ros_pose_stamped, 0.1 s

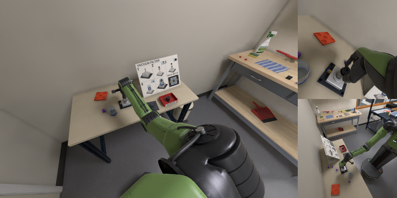R 687 -243 950, 0 0 -100, 97 -22 0, 18, tips 11 24 125, 19 68 126, 6 44 70, -10 41 62. Head -38 48. Camera 112 -49 1544, 53 -41 -74, -62 -79 0
pose: {position: {x: 0.6872, y: -0.2425, z: 0.9504}, orientation: {x: 0.782, y: 0.623, z: 0.000, w: 0.000}}
gripper: {position: 0.0175}
thumb: {thumb_x: 0.0113, thumb_y: 0.0236, thumb_z: 0.1253}
index: {index_x: 0.0194, index_y: 0.0682, index_z: 0.1262}
middle: {middle_x: 0.0062, middle_y: 0.0442, middle_z: 0.0702}
ring: {ring_x: -0.0100, ring_y: 0.0411, ring_z: 0.0616}
head: {pan: -0.664, tilt: 0.838}

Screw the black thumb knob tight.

pose: {position: {x: 0.6873, y: -0.2427, z: 0.9504}, orientation: {x: 0.783, y: 0.623, z: -0.001, w: 0.001}}
gripper: {position: 0.0072}
thumb: {thumb_x: -0.0021, thumb_y: 0.0318, thumb_z: 0.1248}
index: {index_x: 0.0311, index_y: 0.0610, index_z: 0.1257}
middle: {middle_x: 0.0062, middle_y: 0.0441, middle_z: 0.0698}
ring: {ring_x: -0.0100, ring_y: 0.0411, ring_z: 0.0613}
head: {pan: -0.661, tilt: 0.838}
